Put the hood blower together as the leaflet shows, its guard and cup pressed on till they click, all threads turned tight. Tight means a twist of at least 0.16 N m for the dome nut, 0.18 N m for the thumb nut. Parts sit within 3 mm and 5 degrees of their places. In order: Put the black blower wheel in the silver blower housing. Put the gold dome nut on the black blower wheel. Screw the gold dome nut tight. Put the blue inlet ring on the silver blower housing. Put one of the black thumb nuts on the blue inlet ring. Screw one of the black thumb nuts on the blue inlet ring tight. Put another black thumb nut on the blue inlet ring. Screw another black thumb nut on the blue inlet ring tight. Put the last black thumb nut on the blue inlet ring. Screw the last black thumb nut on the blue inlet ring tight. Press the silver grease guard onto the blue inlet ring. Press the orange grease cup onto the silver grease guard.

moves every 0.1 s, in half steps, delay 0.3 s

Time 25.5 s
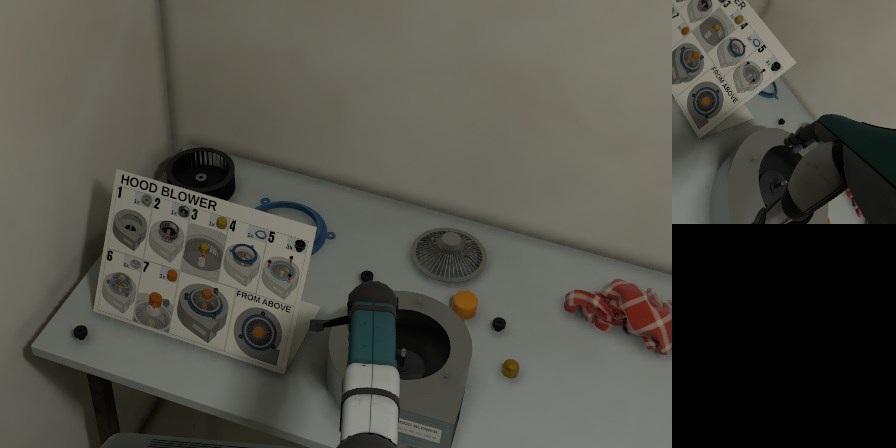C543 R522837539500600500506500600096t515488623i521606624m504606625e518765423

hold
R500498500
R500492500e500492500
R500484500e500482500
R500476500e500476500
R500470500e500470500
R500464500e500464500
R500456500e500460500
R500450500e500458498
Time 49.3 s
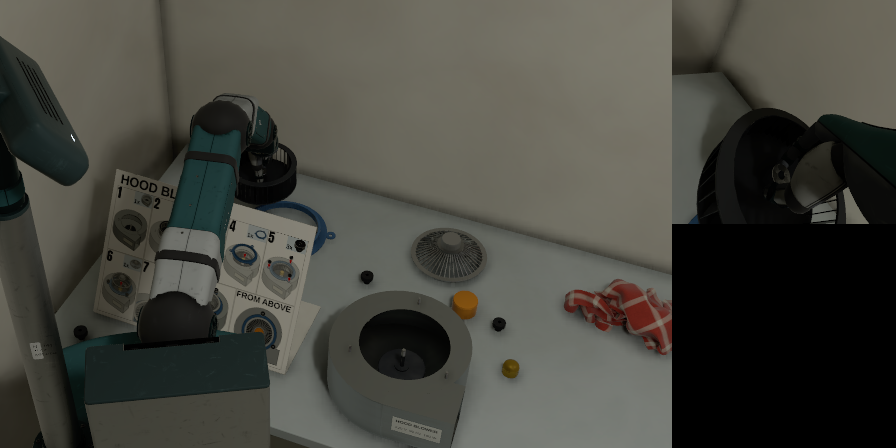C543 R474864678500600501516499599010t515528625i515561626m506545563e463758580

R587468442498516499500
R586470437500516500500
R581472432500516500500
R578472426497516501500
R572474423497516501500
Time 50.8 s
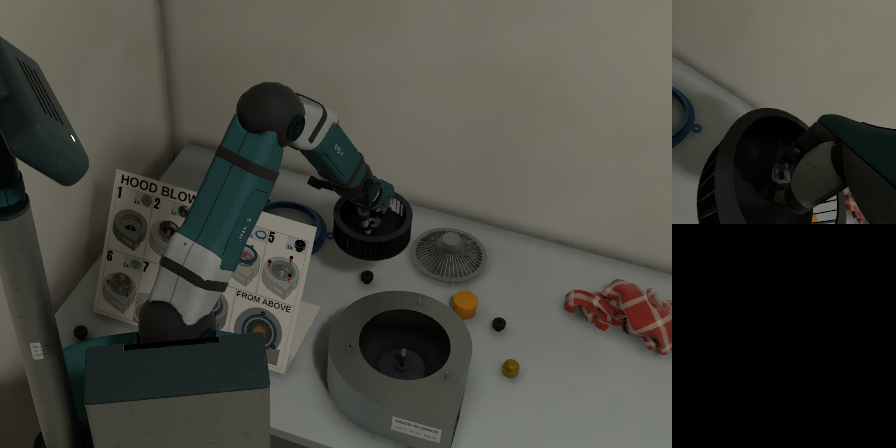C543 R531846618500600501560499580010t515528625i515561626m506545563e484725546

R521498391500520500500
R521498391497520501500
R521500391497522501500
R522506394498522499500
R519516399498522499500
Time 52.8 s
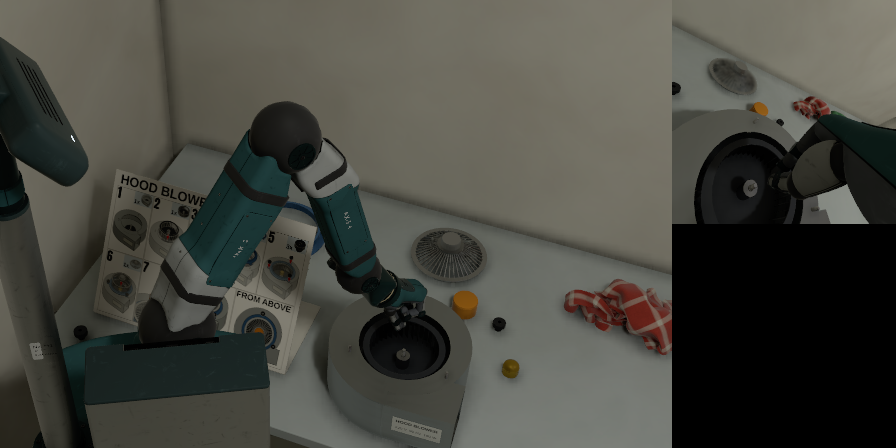C543 R542852560500600500586500551000t515541624i517551626m506543572e490718525

R559496517500504500500t500477500i499522500
R576496520500504500500i499517499m500500502
R586498521500506500500
R593498522501506498500
R593500520501506498500
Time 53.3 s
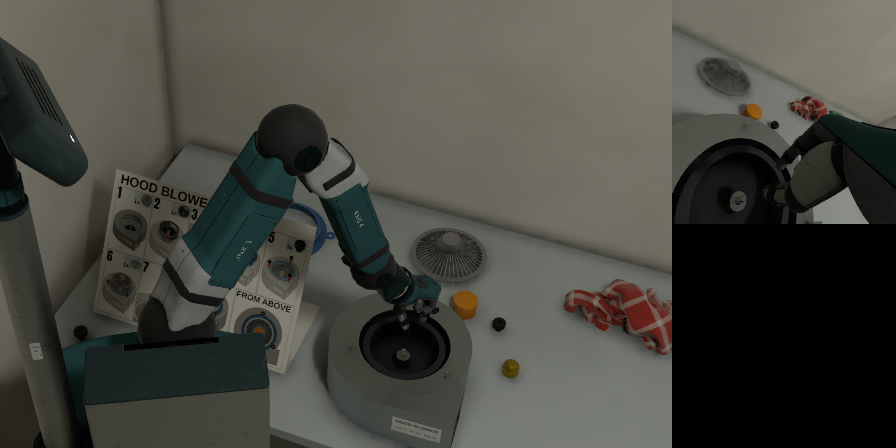C543 R550851563500600500587500549018t515524625i515570627m506543573e493720526

R594506518
R595512514501506498500
R588522504501506498500
R582538491501508498500
R569554480501508498500
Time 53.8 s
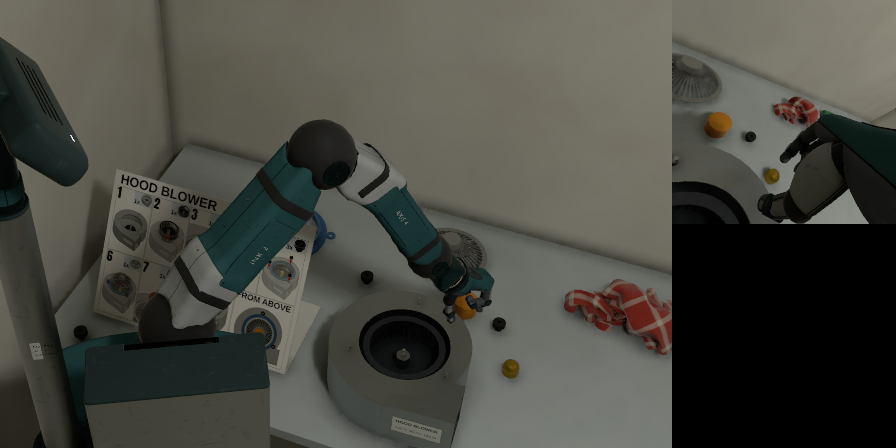C543 R575851569500600500589500545029t515516624i515577626m506543574e504729529

R553566476501508498500
R536564478
R519554485501502498500
R506536492
R502516496
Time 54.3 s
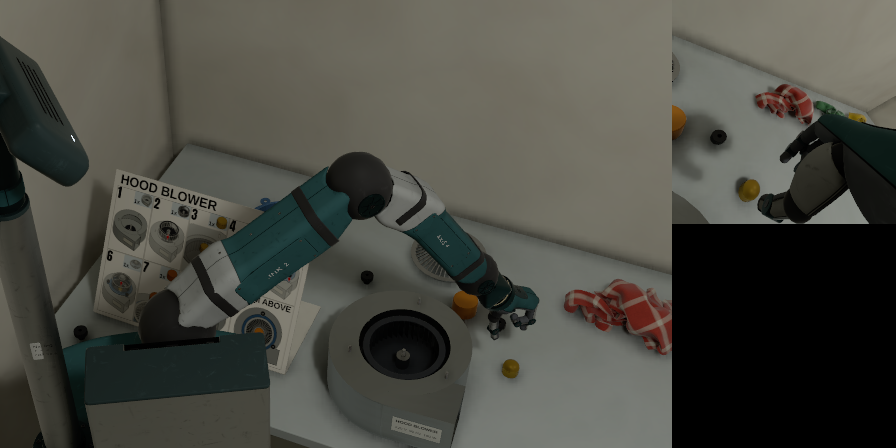C543 R596863567499600500592500538029t515516624i515577626m506543574e517744530

R501502498500500500500
hold
hold
R501520503
R502538508
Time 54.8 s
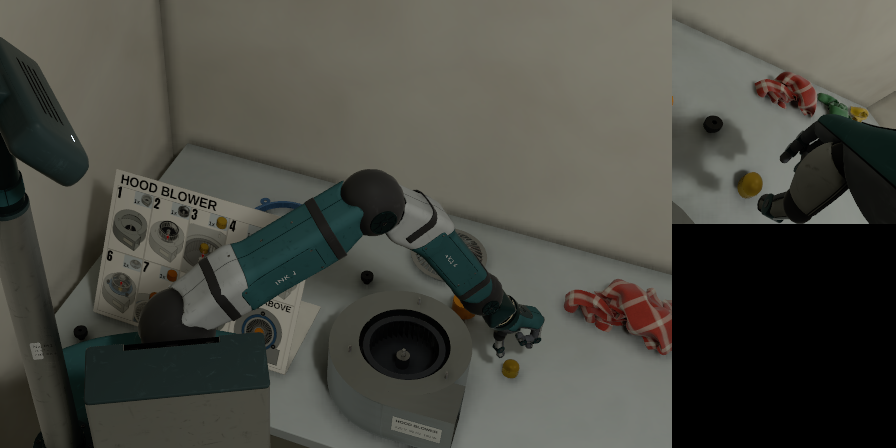C543 R598872565500600500593500537029t515516624i515577626m506543574e521751530

R504548509
R504548505
R502540501
R500530500
R499524502
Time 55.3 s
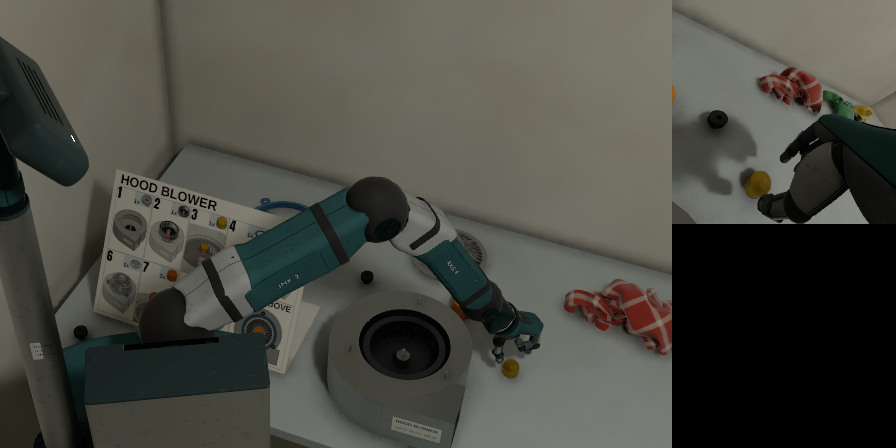C543 R599878566500600500593500537029t515516624i515577626m506543574e523756531

R497522501
R498512499
hold
R500500500
Rt500506501i500494500
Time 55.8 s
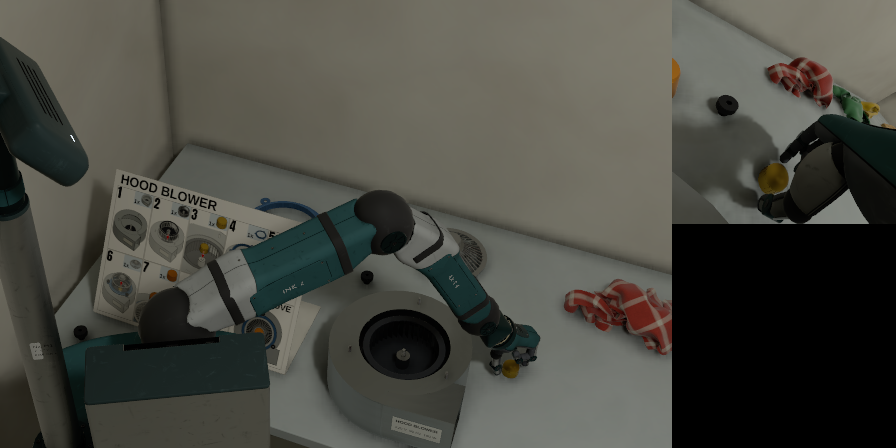C543 R599887566500600500593500538029t515516624i515577626m506543574e526763532

hold
Rt500505500i500494500
Rt500506500i500494500
Rt500506500i500494500
Ri500494500
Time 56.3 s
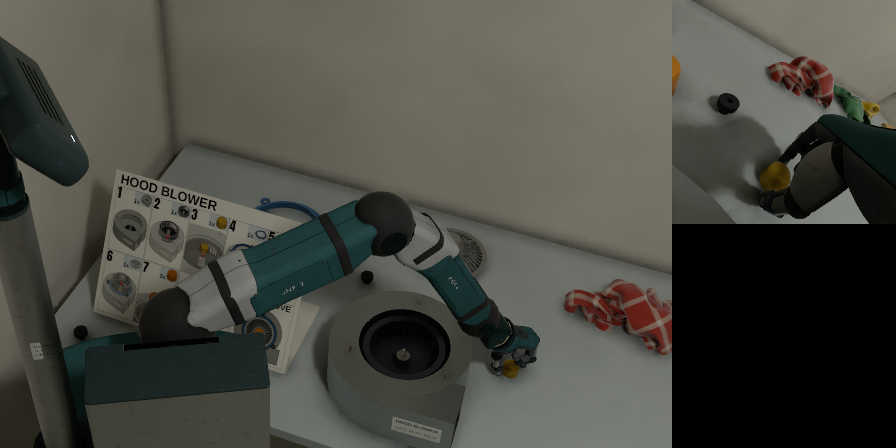C543 R599888566500600500593500538022t515521625i515573626m506543574e526764532

Rt500500499
Rt501506498i501493498m500500499
Rt501513496i502487496m500500497
Rt502519495i503483494
Ri502484495m500500497
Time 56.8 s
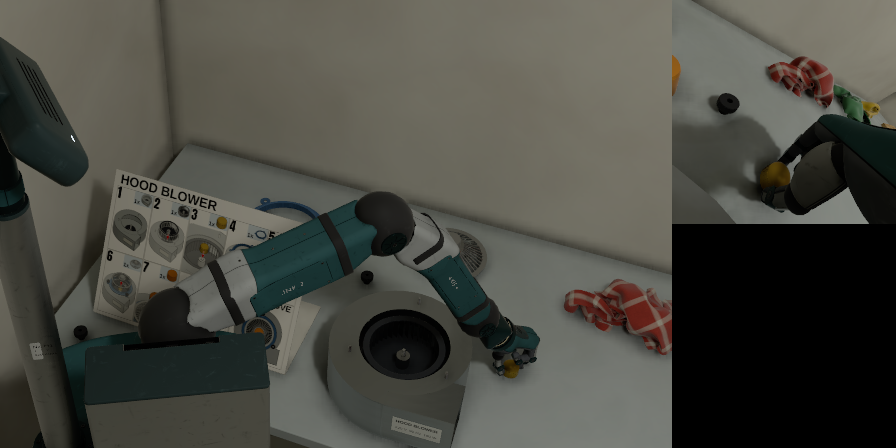C543 R599888566500600500593500538016t515524625i515567626m506543574e526763532

Rm500500497
Rm500500497
Rm500500497
hold
Rm500500497
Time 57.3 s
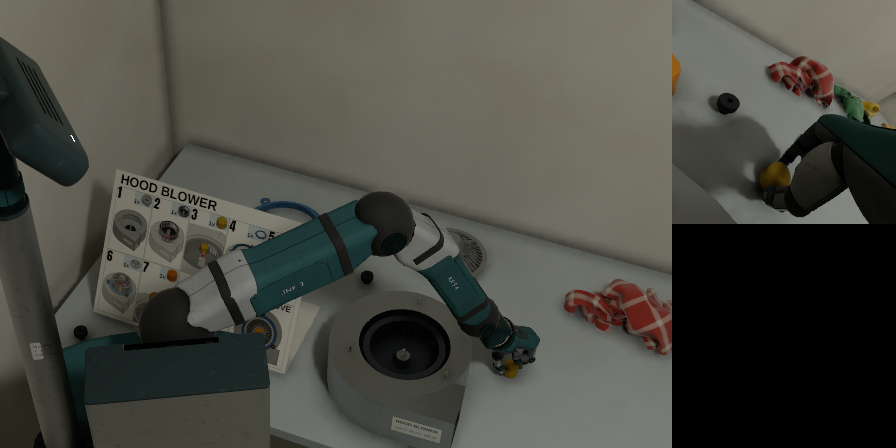C543 R599888566500600500593500538014t515526624i515565625m507543570e526764532

hold
R500486500m500500497
R500464500
R496442500
R492428498500498500500m500501498
R483422498
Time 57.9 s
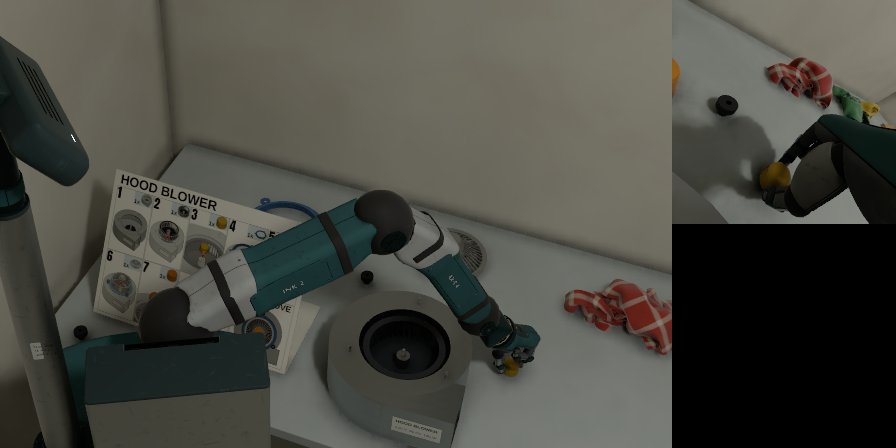C543 R599886566500600500593500538014t515526624i515565625m507543565e526763532

R474422498
R461424497500498500500
R444428495500496500500
R431436493499496502500
R422444493499496502500
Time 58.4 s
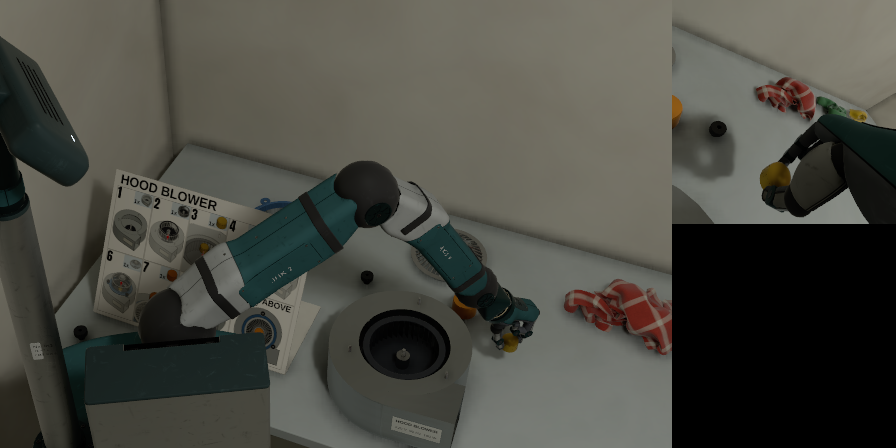C543 R594865566500600500592499538014t515526624i515565625m507544563e519747530

R415454494499494502500
R411462493499494502500
R407474492499494502500
R404488492499492502500
R406502493499492502500
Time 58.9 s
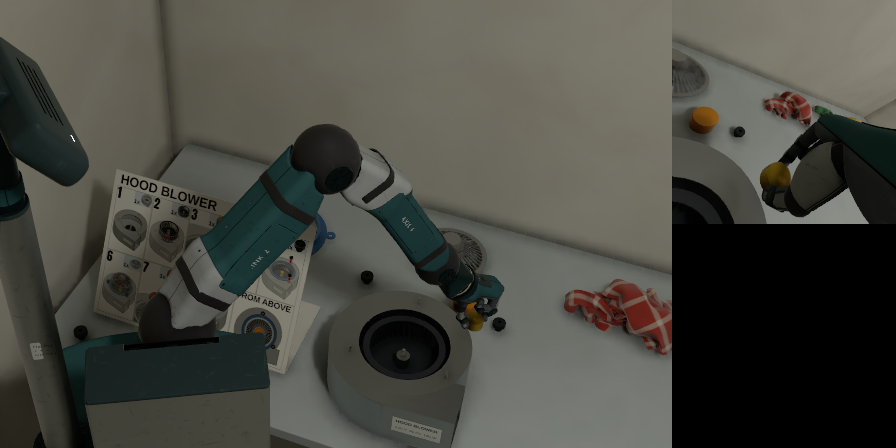C543 R574850564501600500590499543014t515526624i515565625m507544562e504728526

R411514493499492502500
R428526496499494502500
R455534499500496500500
R479530500
R492514502499498502500
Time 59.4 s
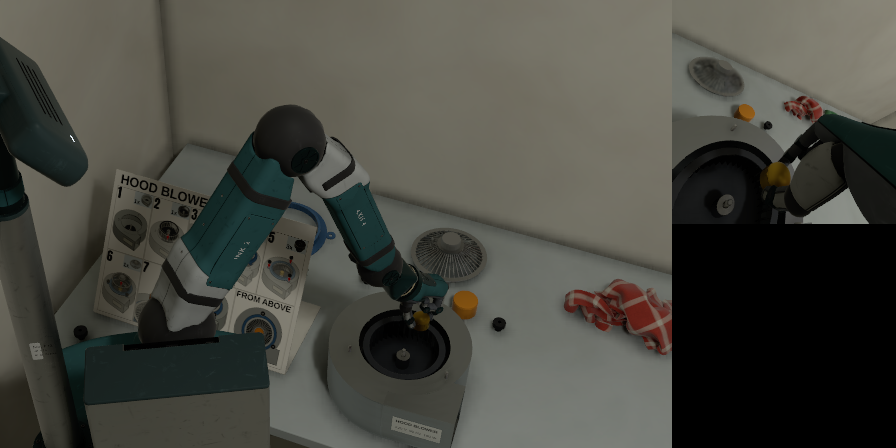C543 R551849561501600500587500548014t515526624i515565625m507544562e491718524

hold
hold
R500498500
R502510501
R502528501
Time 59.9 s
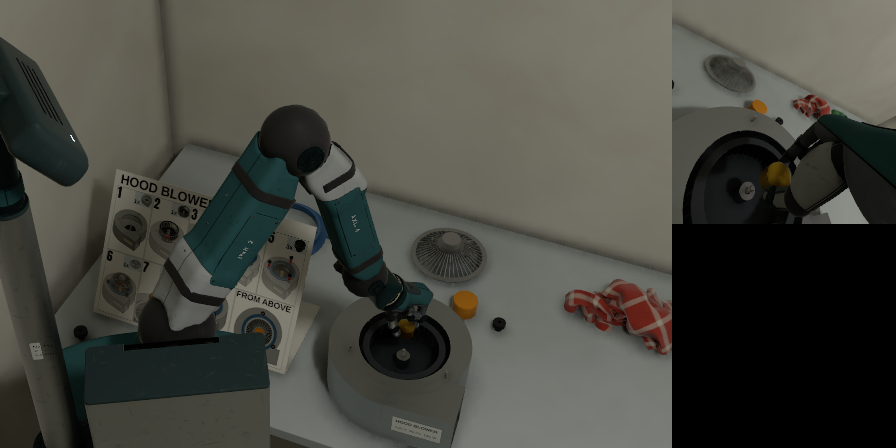C543 R545854561500600500586500551014t515526624i515565625m507544562e493720526

R502538501
R502538501
R502532501
R500528500
R498524499
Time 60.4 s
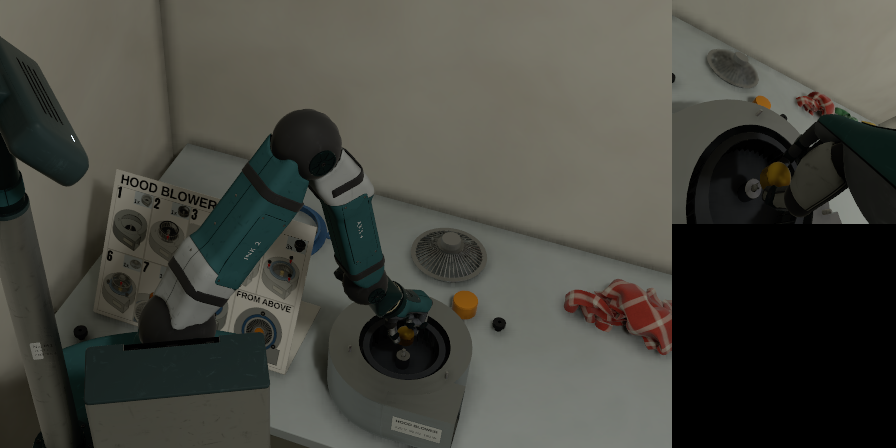C543 R545860561500600500586500551014t515526624i515565625m507544562e497723529

R500518500
R500516500
R500516500
R500514500
hold
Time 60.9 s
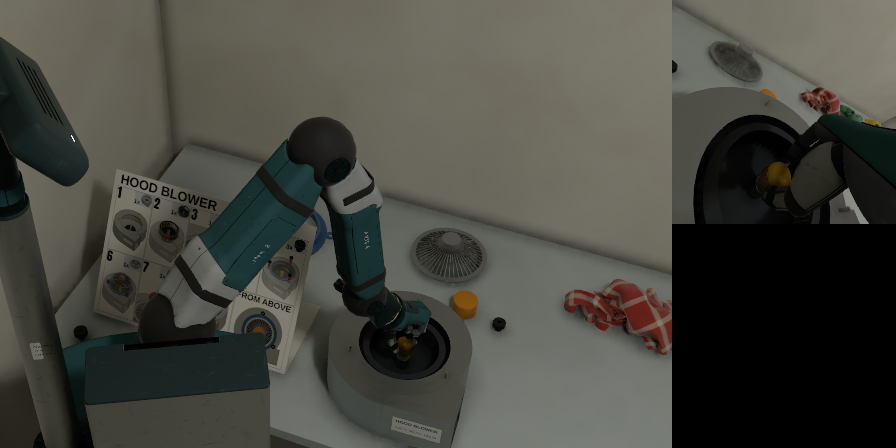C543 R545867561500600500586500551014t515526624i515565625m507544562e502729532

hold
R501500498510516503500t502516496i502487496m500501500
R502500496520532509500t502514497i502488497
R501502494527540510500t502513497i502490497
R501504494531544510500t503512498i502491498
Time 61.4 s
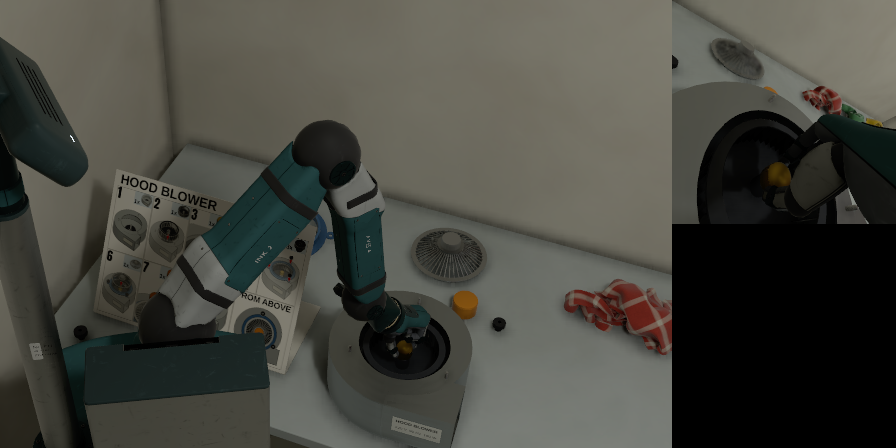C543 R545869561500600501587500549014t515525624i515565625m507544562e504731533

R501504494531542510500t503511498i501491498
R499504493527534505500t503508499i501494499
R500504496515520501500t501502499i500498499
Rt500499500i500501500
R500502500500500500500t500497500i500502500
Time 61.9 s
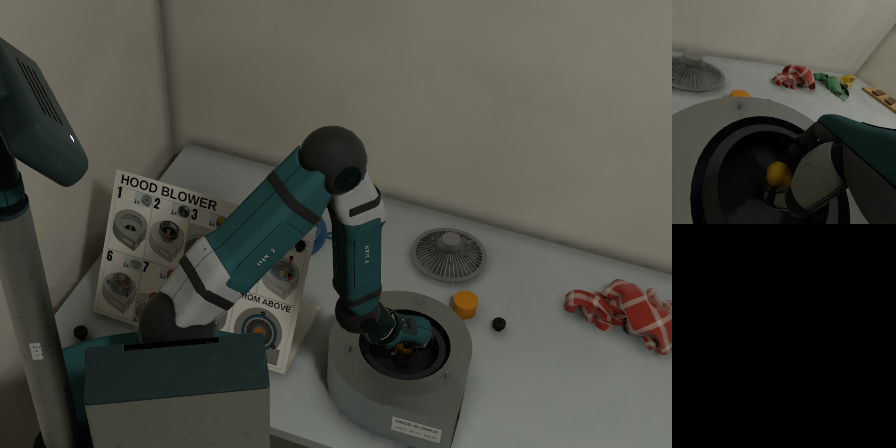C543 R545869561496596528599500513015t514526624i516566625m507545562e506733532

hold
Rt500499500
R500500500498498499500
R501500503489486499500i500501500m500499504
R502498505477472497500t501500500i500502500m500498507
R499498506470462493500m500498507
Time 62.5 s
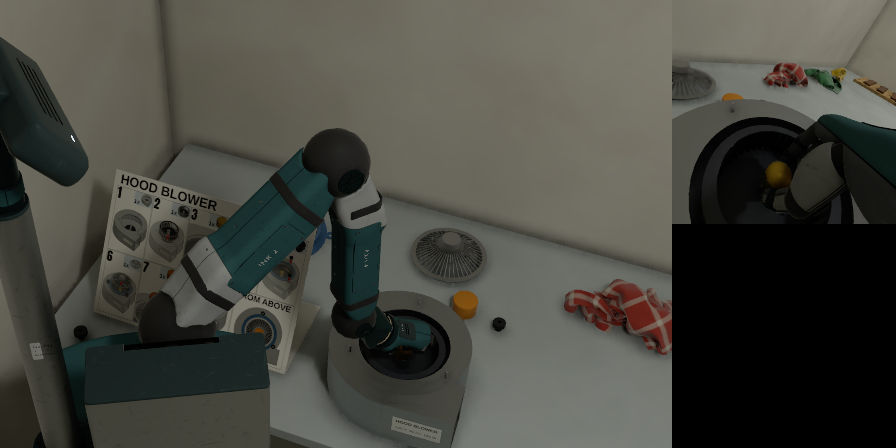C543 R545870561497595532600500508018t514523624i516568625m507545562e508734532

R499498506469456490500
R499498506472458489500m500500502
R503498504478466491500
R519500490487486495500
R535500478496502498500t500501500
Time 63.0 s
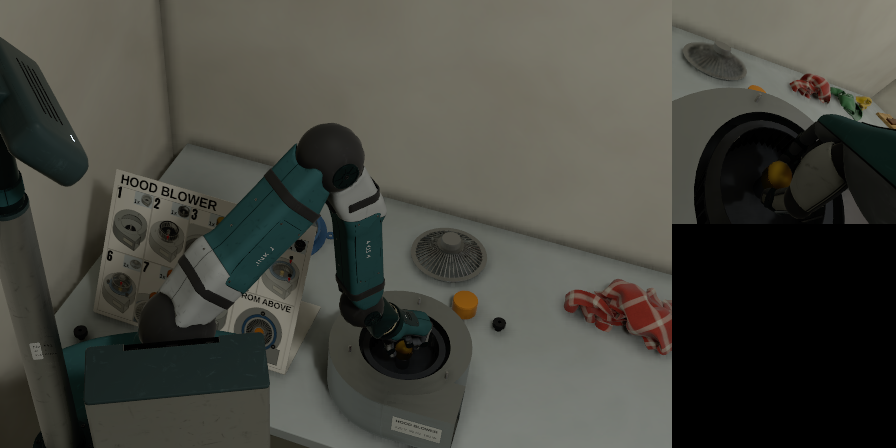C543 R545870561497600508592499539018t515523624i516570625m507543570e505732532

R527500492
R510500512500498500500
R492500516500496500500m500500502
R482500513500496500500
R480500517500496500500t506503500
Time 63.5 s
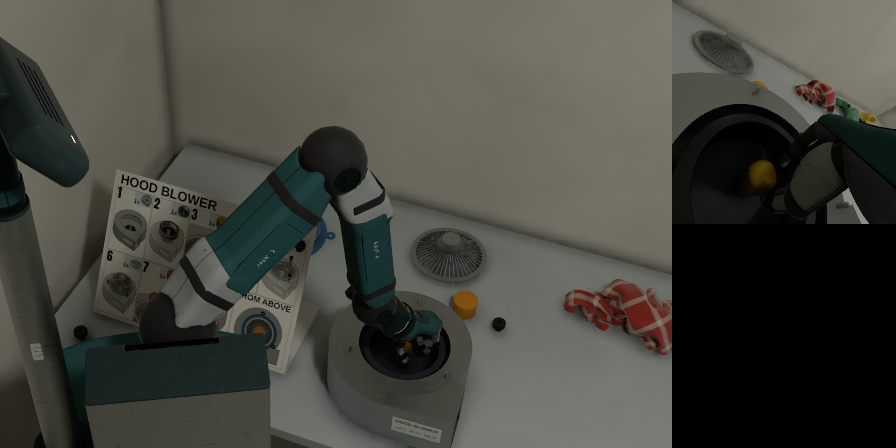C543 R550870559500600500588500547019t514522624i516570625m507543570e506732531

R484500521500494500500t508504500
R495500527500494500500t509506500
R503498529t508508500
R497498523503496499500t506510499
R484500514501496498500t502511499
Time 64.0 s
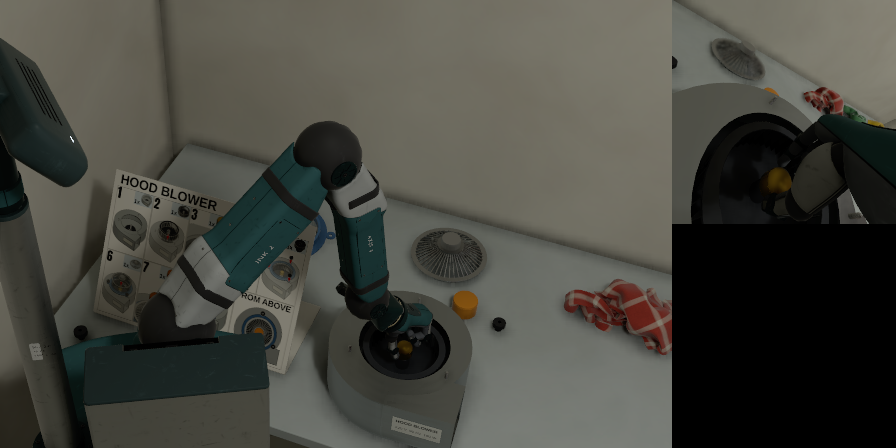C543 R546870563500600499585500552023t512518625i516570625m507543572e505732534

R471500496t500508498
R465500484t497500500
R475500478t496497500m500500501
R492500477500504500500t496495501m500500502
R507500483499506502500
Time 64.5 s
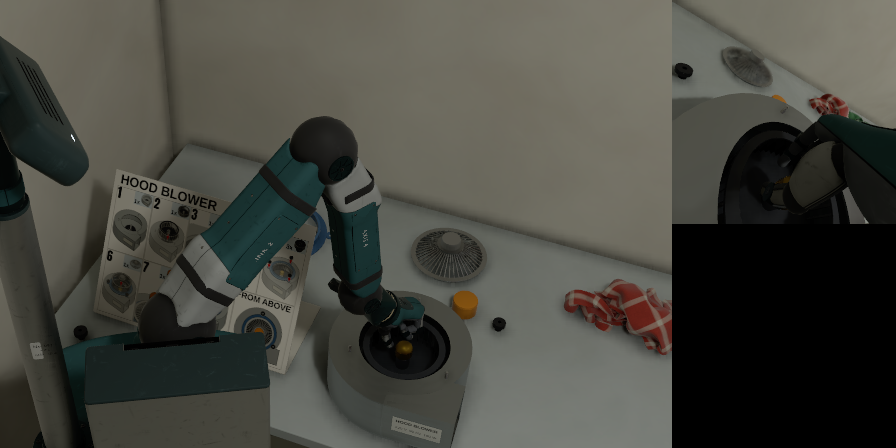C543 R542870566500600500584500555013t519528624i516570625m507543572e503732536

R518500487499506502500t499498500i499500500
R521500482500506500500
R516500474500506500500i498498500
R506500472500506500500i499496499
R500500470500506500500i499495499
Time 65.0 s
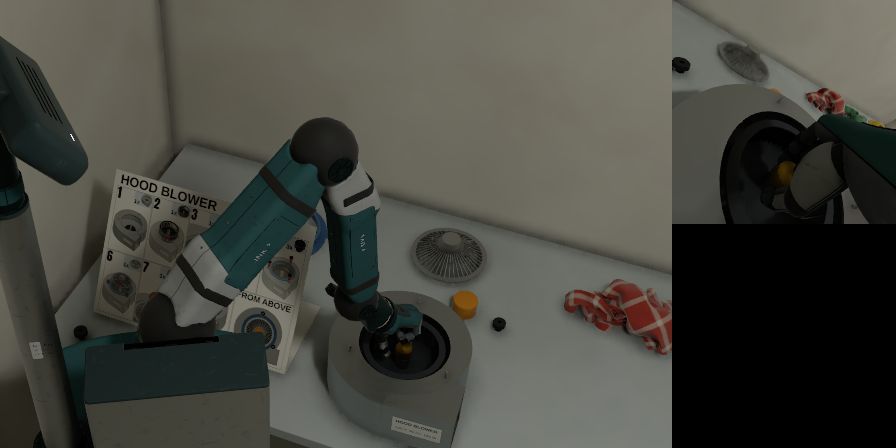C543 R542870562500600500586500552019t515523624i516573626m507543574e503731534

R506500476500506500500i500493499
R518500487500506500500i501492499
R530500502
R535500516i501500500
R525500522500498500500i500502500
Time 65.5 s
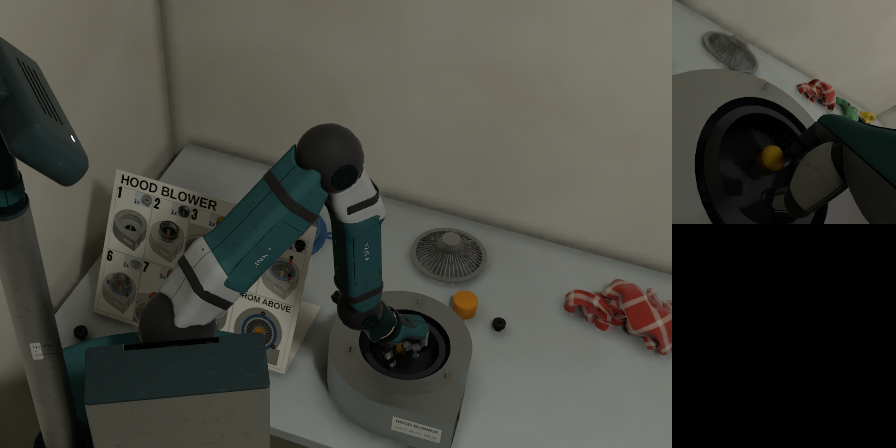C543 R545870555500600500589500546018t515523624i514570625m507543574e505731531

R508500523500496500500i500503500
R492500516500494500500
R482500513500494500500t503502500
R480500517500494500500t506503500
R483500523500494500500t508504500
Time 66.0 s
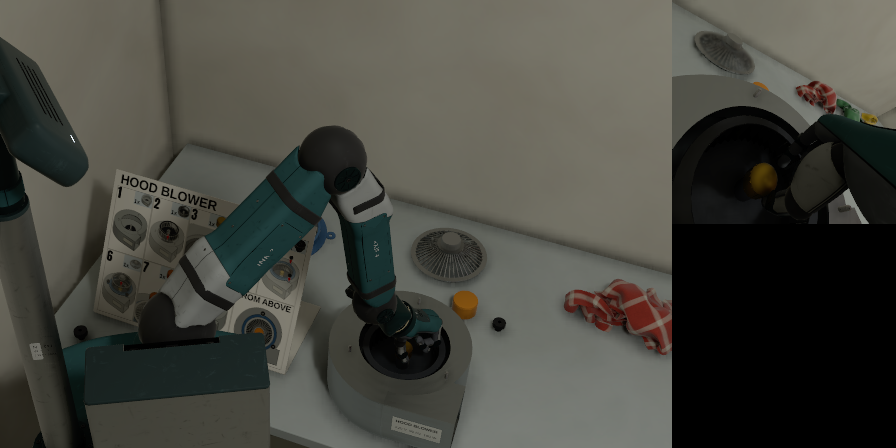C543 R550870560500600500588500548020t511521624i515570625m507543574e506732531

R495498527500494500500t509506500
R503498529500496500500t508508500
R497500523503496499500t505510499
R485500512501496498500t501511499
R471500496t499508499
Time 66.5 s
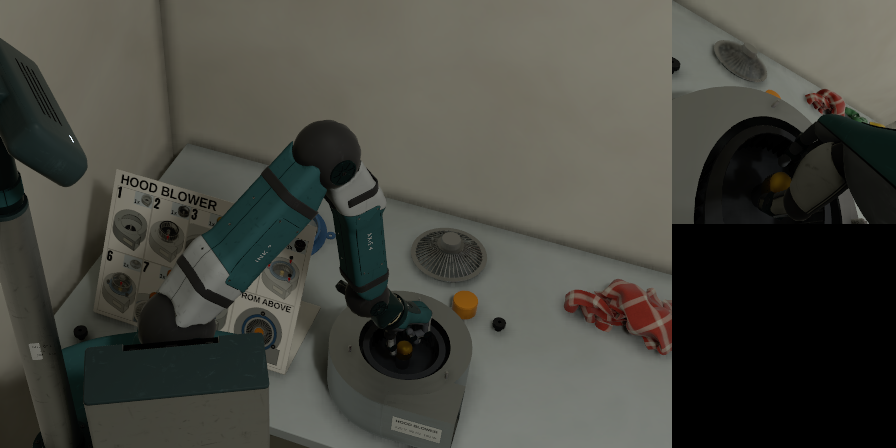C543 R546870565500600499585500553024t517517625i515570625m507543574e504732534

R464498483t497500500
R475500478500502500500t496496500
R489500478
R498500487499502502500
R500500496
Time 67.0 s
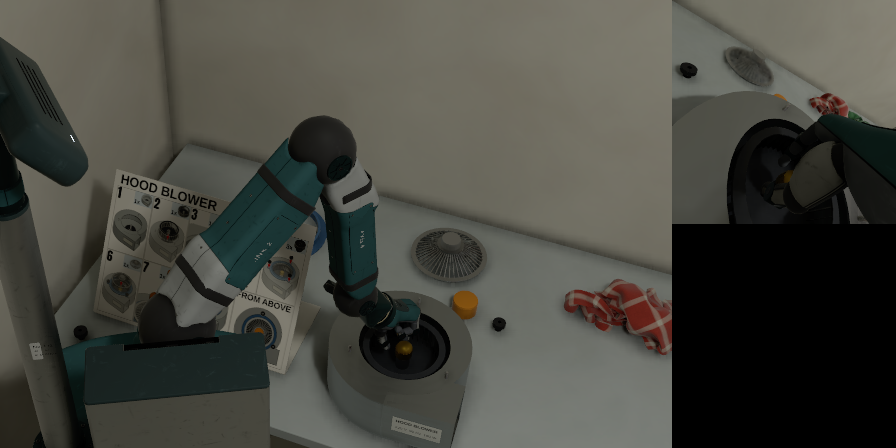C543 R540870564501600500584499555014t518527624i515570625m507543574e503731535

Ri499498500
hold
R502500496i499497500
R511500492500504500500
R522500489500506500500
R521502482500506500500i499496500
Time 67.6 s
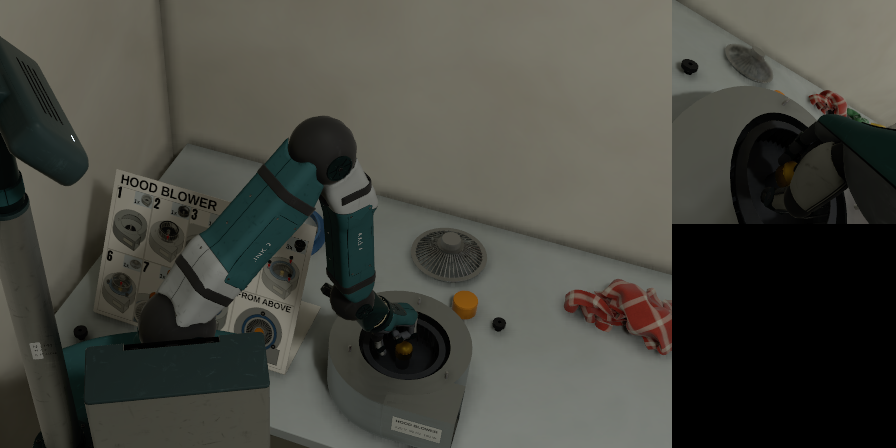C543 R540870562500600500584500554019t515524624i515572625m507543574e503731535

R516500474500508500500
R505500469500508500500
R498500470500506500500i500494499
R506502476500506500500i501492499
R518502487
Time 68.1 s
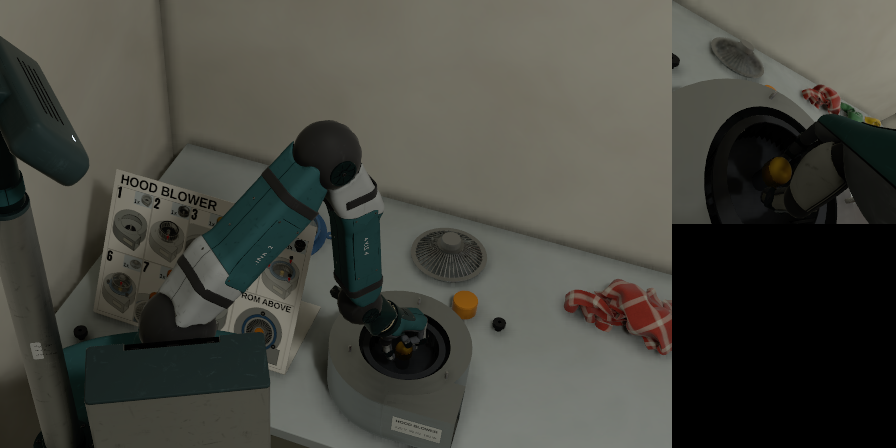C543 R544870559500600500587500549019t515524624i514573626m507543574e504731533

R529500504499502502500i501494499
R535498516i500501499
R525500520500498500500i500503500
R508500523500496500500i500504500
R491500518500494500500
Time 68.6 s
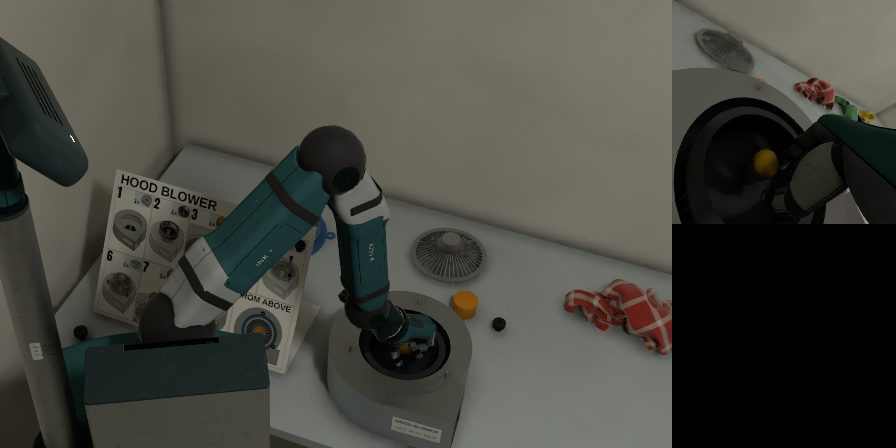C543 R548870556500600500589500546016t515524624i515566625m507543574e506731530

R482498513501494498500
R480500517501494498500t506502500
R486500522500494500500t508504500
R495500527500494500500t509505500
R503498529t508508500
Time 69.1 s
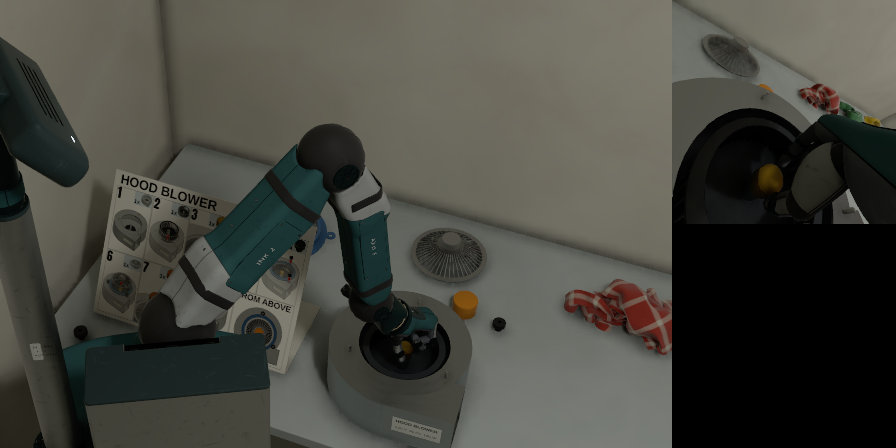C543 R548870561500600500587500550021t510520624i515570625m507543574e505732532

R497498523502496501500t505510499
R484498514500496500500t502511499
R471500496t500508499
R464500483t497500500
R475500478t496497500
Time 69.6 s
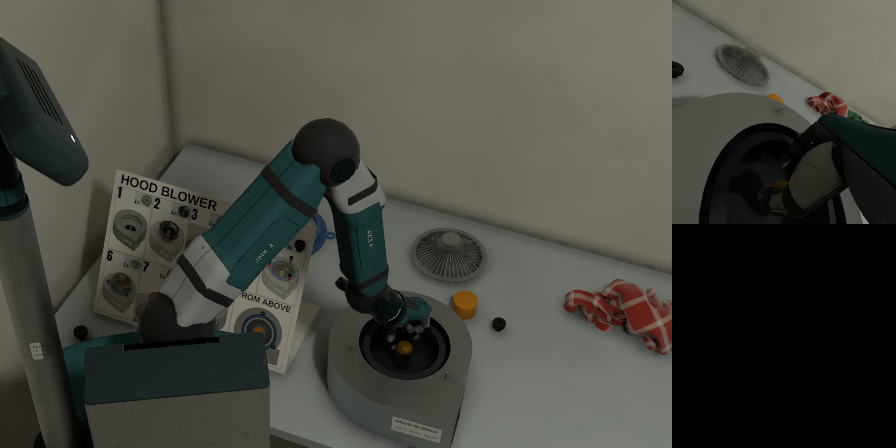C543 R546870567500600500584500554018t519523624i515570625m507543574e504732535

R491500479500504500500t496496500
R508500484500506500500
R520500488500506500500
R521500482500506500500i499499500
R516500474500506500500
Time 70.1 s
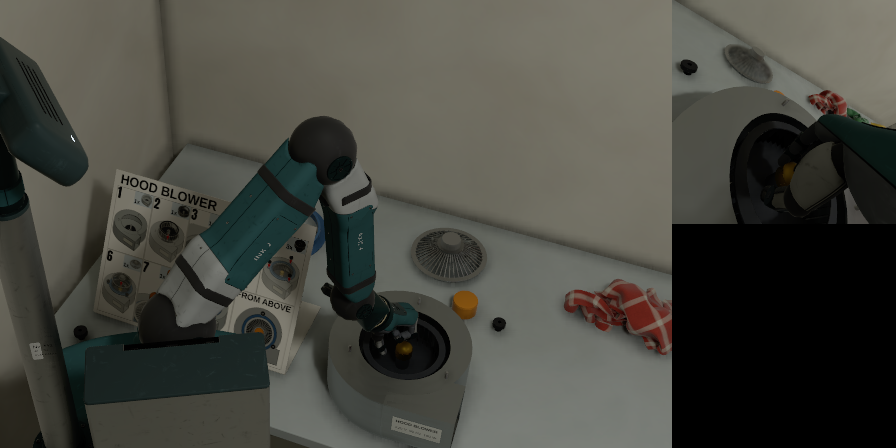C543 R540870562500600500585500553018t516524624i516571625m507543574e503731535

R505500469500506500500i499497500
R500500470500506500500i499495500
R506500476499506502500
R518500487499504502500i500492499
R530500502500502500500i500496499
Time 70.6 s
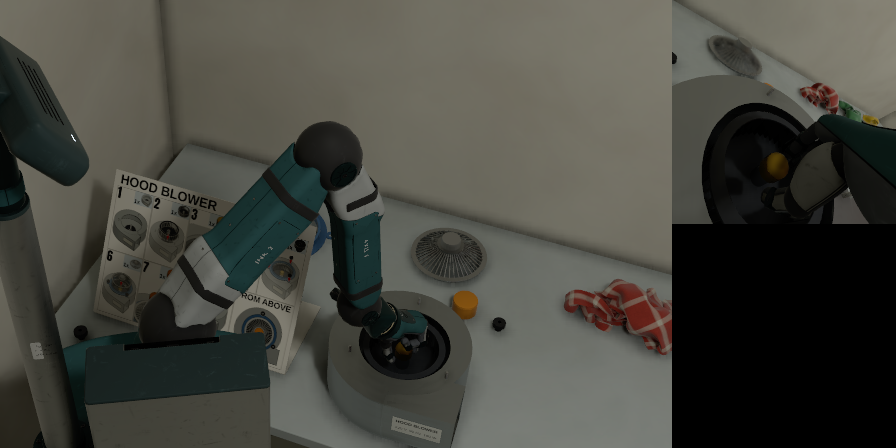C543 R544870557500600500588499548020t515524624i515575626m507543574e504731532

R535500516i501500500
R525500522500498500500i500502500
R508500523500496500500i500502500
R492500516500496500500
R482500513501494498500
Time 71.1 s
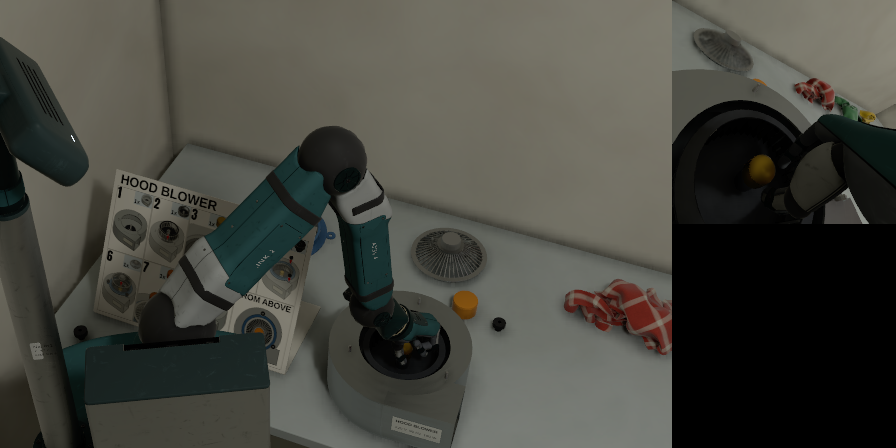C543 R550870558500600500589500546017t515524624i515569625m507543574e506732530

R480500517501494498500t506502500
R483500523500494500500
R495500527500494500500t509505500
R503498529500496500500t508507500
R497498523500496500500t506510500
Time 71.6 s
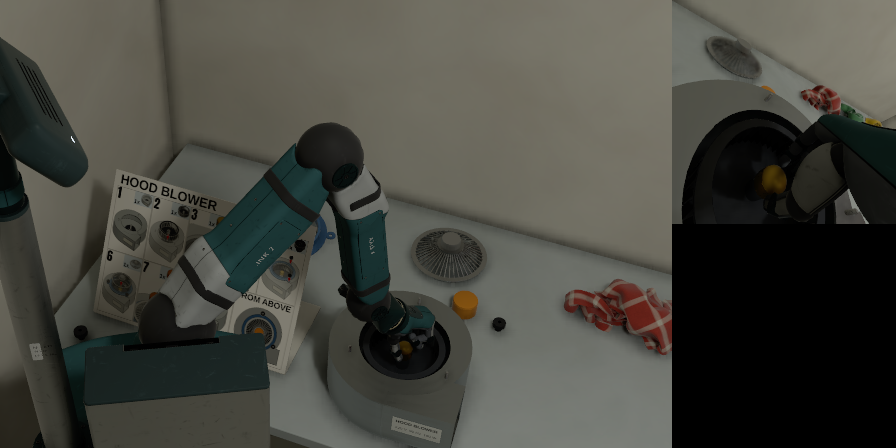C543 R547870562500600500586500551022t510519624i515570625m507543574e505732533

R484500514500496500500t502511499
R471500498t500508499
R464500483t497500500
R475498478t496497500
R492500477500504500500t496496500
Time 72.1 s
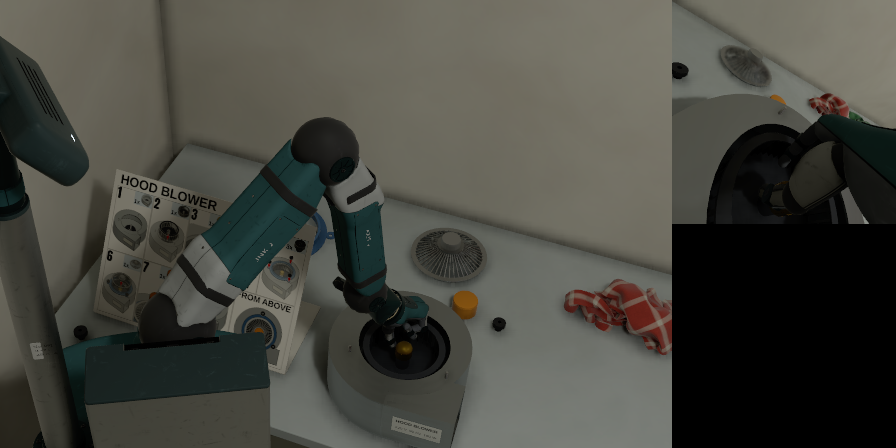C543 R544870567500600500584500555015t519526624i515570625m507543574e503732536

R508500481500506500500
R518500487500506500500
R521500482500506500500
R516500474500508500500i499497500
R506502472i500496500
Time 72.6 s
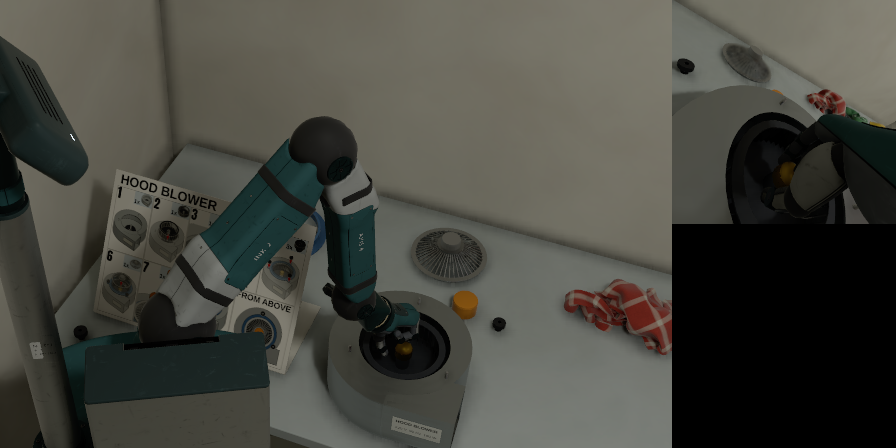C543 R541870562500600500585500553019t515524624i516573625m507543574e503731534

R497502471500506500500i500494499
R497500480
Ri500492499
R497500496i501492499
hold
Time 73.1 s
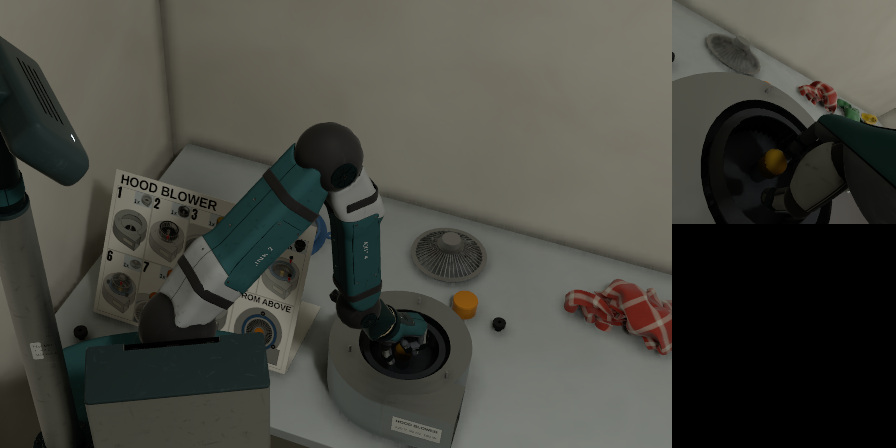C543 R544870556500600500588499547020t515523624i514574626m507543574e505731531

Ri501492499
R501500498i501492499
R509500496499502502500
R520500497i502494499
R532500508500502500500
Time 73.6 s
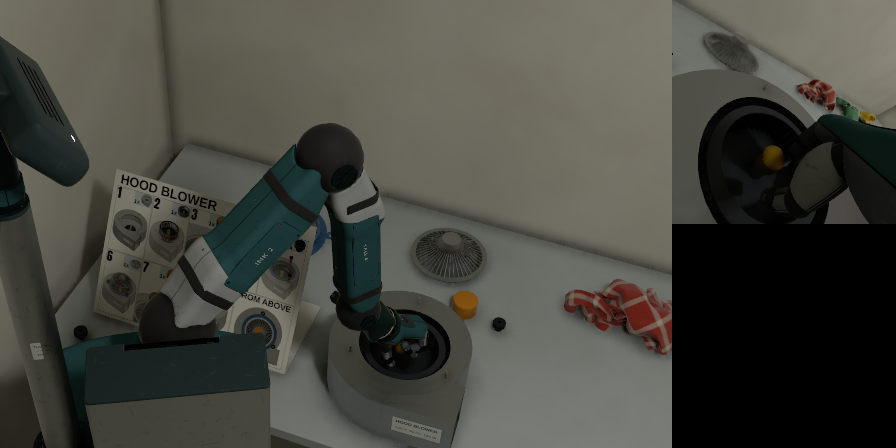C543 R544870556500600500588499547019t515523624i514571625m507543574e505731531

R533500520500500500500i500503500
R521500525500496500500i499505501
R504500522i499505501
R487498516501496498500
R481500515501494498500t505503500
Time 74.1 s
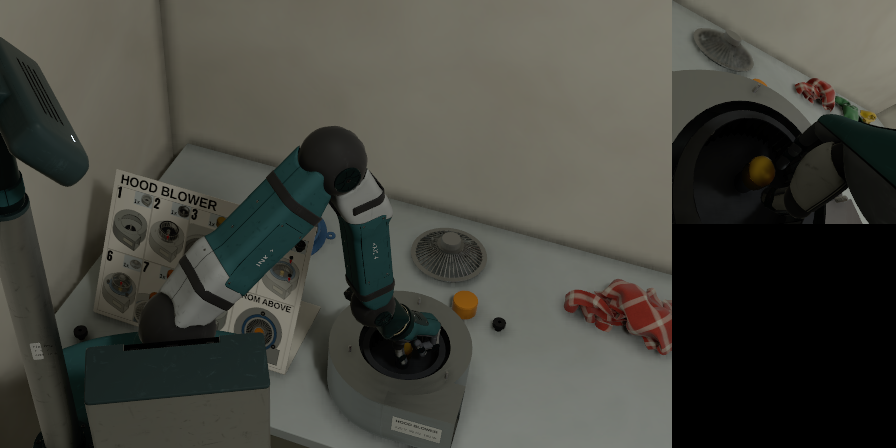C543 R550870558500600500589500546016t515523624i516566625m507543574e506732531

R482500517500494500500
R488500523500494500500t508505500
R498498529500494500500t508507500
R501498528500496500500t507509500
R493500521501496498500t504511499
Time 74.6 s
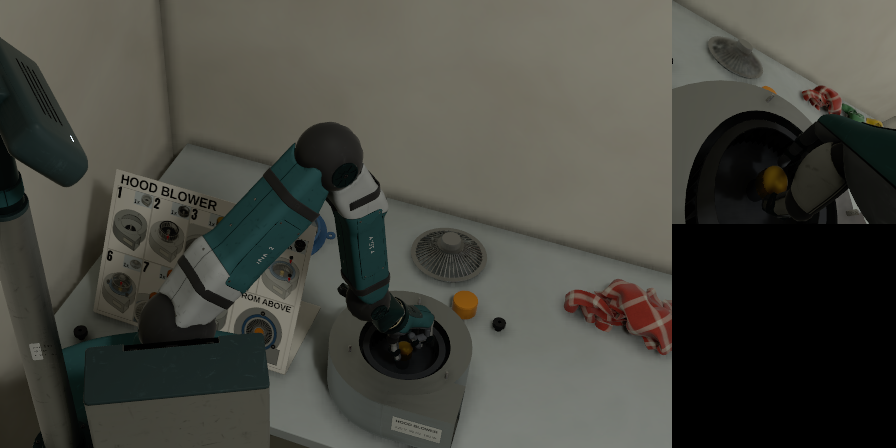C543 R547870562500600500586500551023t511518624i515570626m507543574e505732533

R480500508501496498500t501511499
R468500492500498500500t499506499
R466498482t497498500
R478500477500502500500t496496500
R496500478500504500500t497496500
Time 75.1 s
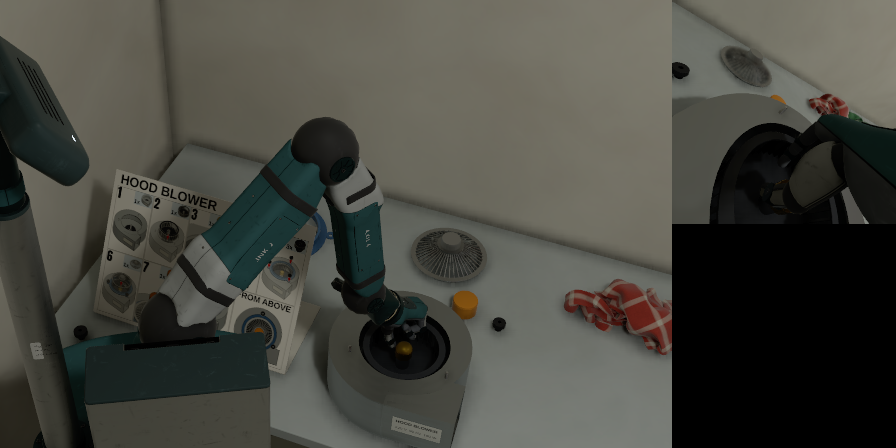C543 R544870566500600500584500555014t519527624i515570626m507543574e503732536

R513500484500506500500
R521500486500506500500t499499500
R520500479499506502500
R514500473499508502500i499497499
R503500470500508500500i499495499
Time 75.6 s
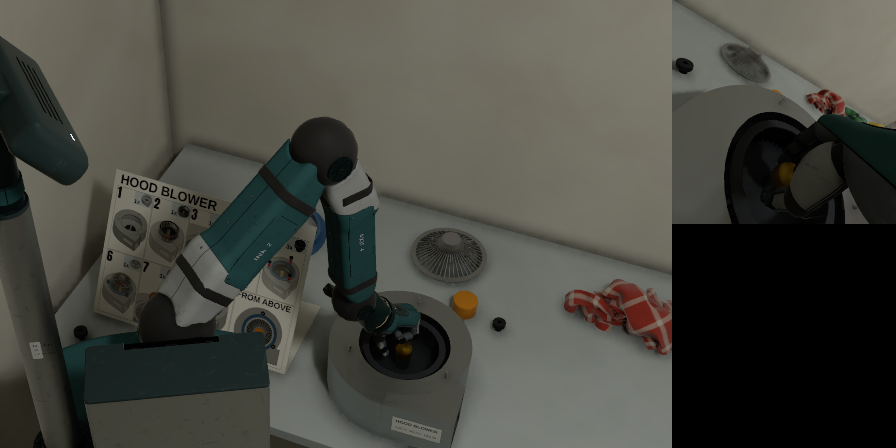C543 R541870562501600500585499552019t516524624i516572626m507543574e503731534

R499500472500506500500
R509500480500506500500i500493499
R523500492i500493499
R535500507i500497499
R534500518i500501500
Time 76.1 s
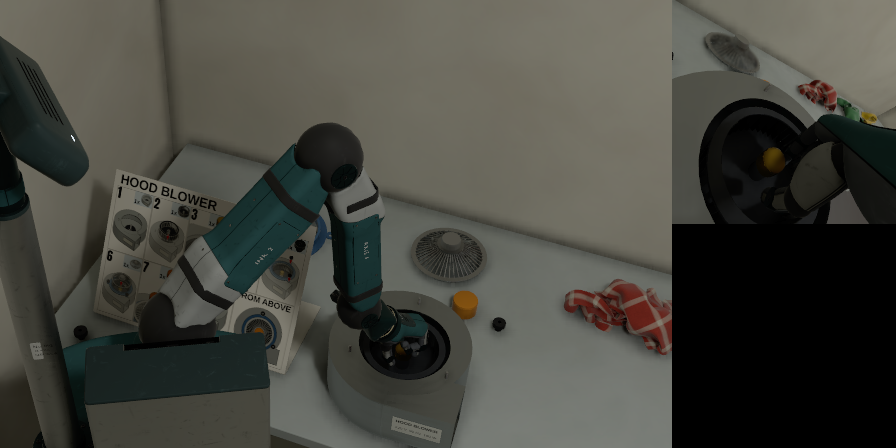C543 R544870556500600500588500547019t515524624i514573626m507543574e505731531

R520500522500498500500
R502500522500496500500
R487500516500494500500
R481500515500494500500t504502500
R481498519500494500500
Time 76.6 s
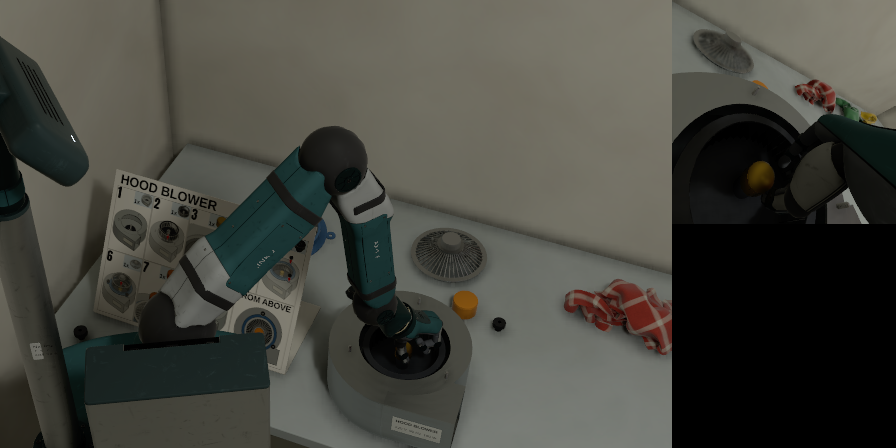C543 R551870559500600500588500547019t513522624i515569625m507543574e506732531

R488498523501494498500t508504500
R497498528501494498500t509506500
R501500528500496500500t508508499
R494500520500496500500t505510499
R480498508500496500500t501510499
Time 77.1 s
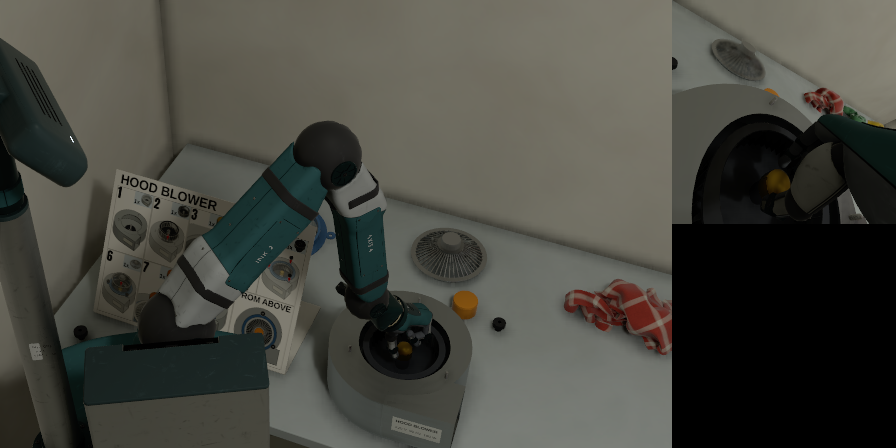C543 R546870563500600500585500552024t513517625i515570625m507543574e505732534

R468498492t499506499
R466500482t496499500
R478500477500502500500t496497500
R498500478500504500500
R513500484500506500500t498498500
